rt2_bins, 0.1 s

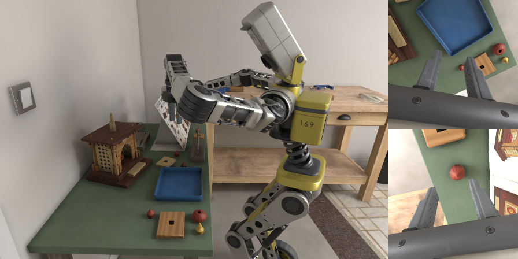R 582 -258 80, -1 0 -100, 87 49 -1, 46. L 372 289 306, 0 0 -100, -95 30 0, 34. Base. Camera -143 1005 633, 48 -79 -39, -86 -52 0

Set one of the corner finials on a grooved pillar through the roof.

0 128 128 128 128 129 128 149 128 128 128 128 128 128 177 128 128 128
